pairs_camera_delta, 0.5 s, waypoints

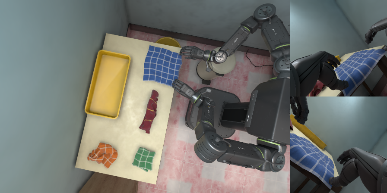R 237 -250 982, -68 -10 73, -70 -22 -68, 49, tips 12 8 104, 17 71 105, 3 70 105, -10 71 102, -23 73 92. L 200 -75 954, -42 -40 82, 68 46 57, 49, tips 13 -8 104, 18 -70 105, 4 -70 105, -11 -71 102, -23 -73 92. Base. Camera 995, 0 -8 -100

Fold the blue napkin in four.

R: position x=-4 y=+2 z=+35 rotation rx=+0.5 ry=-2.4 rz=+0.2 grip=+1 thumb thumb_x=+0 thumb_y=+0 thumb_z=+1 index index_x=+0 index_y=+0 index_z=+0 middle middle_x=+0 middle_y=+0 middle_z=+0 ring ring_x=+0 ring_y=+0 ring_z=+0 little little_x=+0 little_y=+0 little_z=+0 | L: position x=+0 y=+2 z=+43 rotation rx=+8.4 ry=-5.7 rz=+5.8 grip=+1 thumb thumb_x=+0 thumb_y=+0 thumb_z=+0 index index_x=+0 index_y=+0 index_z=+0 middle middle_x=+0 middle_y=+0 middle_z=+0 ring ring_x=+0 ring_y=+0 ring_z=+0 | base forward=+0 left=+0 turn_left=+0.0
